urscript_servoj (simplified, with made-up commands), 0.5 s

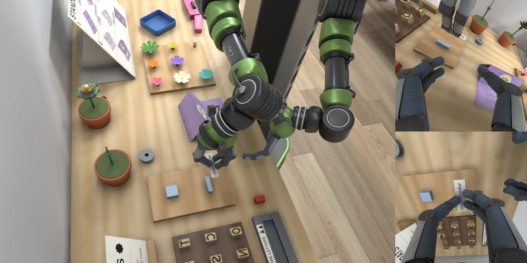R joints -45 25 68 -40 -92 -93, 509 109 908, -1 -1 -100, -73 69 0, 4, tips 0 -10 146, 12 11 147, -12 11 147. L joints 25 -19 95 76 -99 18, 408 138 896, 66 -55 -51, -46 -83 30, 61, tips 0 40 146, 12 -39 146, -12 -39 146. Torso joints 736. Base. Camera 861 269 1564, -50 -30 -81, -55 83 4
right: servoj([-0.7881, 0.4340, 1.1812, -0.7024, -1.5976, -1.6295])
right: rq_move(248)
right: set_thumb([0.000, -0.010, 0.146])
right: set_index([0.012, 0.011, 0.147])
right: set_middle([-0.012, 0.011, 0.147])
left: servoj([0.4338, -0.3392, 1.6580, 1.3184, -1.7279, 0.3144])
left: rq_move(131)
left: set_thumb([0.000, 0.040, 0.146])
left: set_index([0.012, -0.039, 0.146])
left: set_middle([-0.012, -0.039, 0.146])
set_torso([0.736])
set_base([0.000, 0.000, 0.0000])

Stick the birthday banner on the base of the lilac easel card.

right: servoj([-0.8888, 0.0907, 1.7284, -0.7361, -1.8409, -1.7047])
right: rq_move(254)
right: set_thumb([0.000, 0.000, 0.142])
right: set_index([0.012, 0.002, 0.144])
right: set_middle([-0.012, 0.005, 0.144])
left: servoj([0.4329, -0.3382, 1.6570, 1.3183, -1.7268, 0.3155])
left: rq_move(130)
left: set_middle([-0.012, -0.039, 0.147])
set_base([0.000, 0.000, -0.0001])
